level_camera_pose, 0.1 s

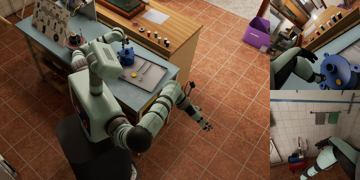R 317 958 598, 68 71 17, 26 -2 -96, 81, tips 13 -10 103, 18 89 104, 3 90 105. L -61 1282 1421, 0 100 0, -34 0 -94, 45, tips 12 -10 105, 20 -68 105, 5 -68 105. Base. Camera 1438, 1 79 62, 100 -1 0
R579740399568571517526498404081t500500500i500500500m500500500 L485820605500600500466500406045t500500500i500500500m500500500 B500500500

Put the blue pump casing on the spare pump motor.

L486823604500600500466500406046i500499500
